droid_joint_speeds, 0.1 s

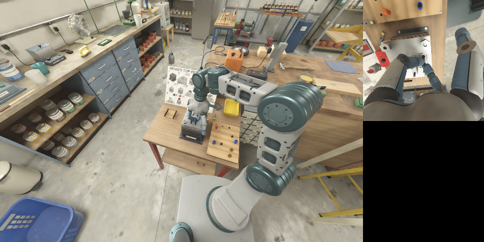R joints 45 -90 16 96 -3 68 -72, 447 160 204, -1 1 -100, -49 87 2, 3, tips 0 -11 157, 97 0 156, 0 11 157, -98 0 155. Torso joints 579. Base. Camera 13 175 747, 60 10 -80, 16 -99 0

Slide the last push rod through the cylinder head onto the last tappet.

[0.02, -0.04, 0.00, 0.07, 0.01, -0.08, 0.01, 1.00, 0.000, 0.000, 0.000, 0.000, 0.000, 0.000, 0.000, 0.000, 0.000, 0.000, 0.000, 0.000, 0.000, 0.000, 0.000, 0.00]
